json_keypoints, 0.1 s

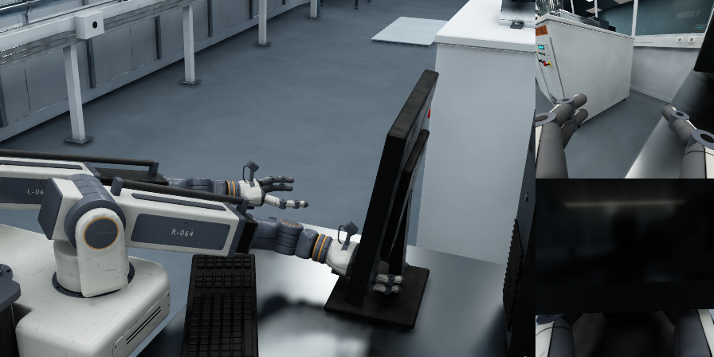R 392 -663 53, 7 -98 -17, -100 -8 0, 55, tips 0 -38 146, 12 34 147, -12 34 147. L 646 -337 62, 61 -78 -12, -79 -62 1, 103, tips 0 60 145, 12 -59 147, -12 -59 147. Camera -854 -910 820, 84 36 -41, 40 -92 1
{"right": {"points": [383.5, -545.5, 73.9, 429.6, -660.6, 53.5, 355.3, -666.2, 53.4], "thumb": [0.0, -38.0, 145.8], "index": [11.5, 33.6, 146.7], "middle": [-11.5, 33.6, 146.7]}, "left": {"points": [572.3, -242.8, 77.2, 597.4, -374.4, 62.7, 693.9, -298.8, 61.7], "thumb": [0.0, 60.4, 145.3], "index": [11.5, -59.3, 146.6], "middle": [-11.5, -59.3, 146.6]}}

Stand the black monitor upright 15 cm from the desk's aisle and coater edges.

{"right": {"points": [382.9, -543.4, 74.3, 430.6, -658.3, 53.9, 353.6, -664.3, 53.8], "thumb": [0.0, -40.6, 145.8], "index": [11.5, 35.1, 146.7], "middle": [-11.5, 35.1, 146.7]}, "left": {"points": [572.4, -242.9, 77.2, 597.5, -374.5, 62.7, 694.1, -298.8, 61.7], "thumb": [0.0, 60.5, 145.3], "index": [11.5, -59.5, 146.5], "middle": [-11.5, -59.5, 146.5]}}
